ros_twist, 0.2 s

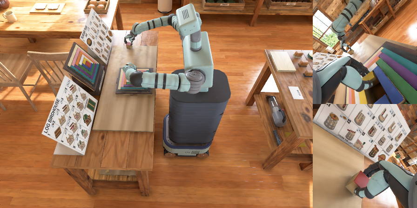R 543 -486 853, 0 0 -100, 90 -43 0, 34, tips 13 15 104, 18 62 105, 3 62 105. L 457 -112 862, -3 -11 -99, -4 99 -10, 15, tips 11 -24 104, 19 -50 106, 4 -52 105. Base. Camera 256 1052 2048, 2 -60 -80, -100 -3 -1

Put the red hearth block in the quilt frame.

right_twist: {linear: {x: -0.002, y: 0.001, z: 0.038}, angular: {x: 0.00, y: 0.00, z: 0.00}}
right_gripper: {position: 0.020}
right_thumb: {thumb_x: 0.000, thumb_y: 0.000, thumb_z: 0.000}
right_index: {index_x: 0.000, index_y: 0.000, index_z: 0.000}
right_middle: {middle_x: 0.000, middle_y: 0.000, middle_z: 0.000}
left_twist: {linear: {x: 0.000, y: 0.002, z: -0.002}, angular: {x: 0.00, y: 0.00, z: 0.00}}
left_gripper: {position: 0.001}
left_thumb: {thumb_x: 0.008, thumb_y: 0.004, thumb_z: 0.000}
left_index: {index_x: 0.000, index_y: 0.000, index_z: 0.000}
left_middle: {middle_x: 0.000, middle_y: 0.000, middle_z: 0.000}
cmd_vel: {linear: {x: 0.000, y: 0.000}, angular: {z: 0.00}}
